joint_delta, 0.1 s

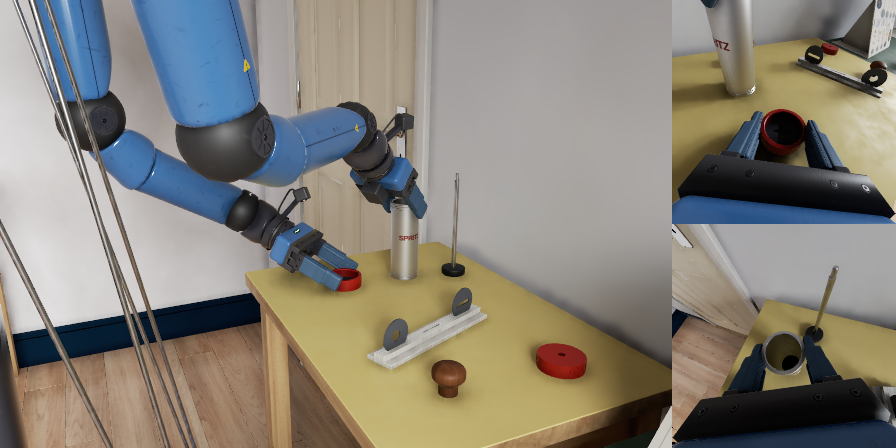R joints -36 11 79 -13 -47 -161, 571 94 131, 65 27 -71, 38 -93 0, 52. L joints 14 -4 63 77 -59 67, 453 116 20, 53 -73 -42, -81 -59 0, 59. Torso joints 830. Camera -35 -749 421, 46 84 -30, 87 -49 -2

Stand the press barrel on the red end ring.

R500498522504481494492 L500500501500500500484
